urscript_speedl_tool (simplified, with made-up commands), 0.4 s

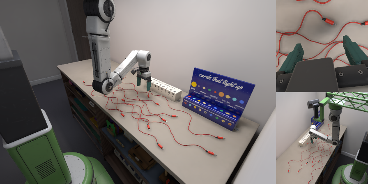R 43 487 934, 0 100 0, 65 0 -76, 94. Base. Camera 576, 0 50 87, 100 0 0

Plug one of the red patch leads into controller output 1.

speedl(in_tool([0.000, 0.000, 0.000, 0.00, 0.00, 0.00]), a=5)
rq_move(0)
set_base([0.016, -0.005, -0.005])
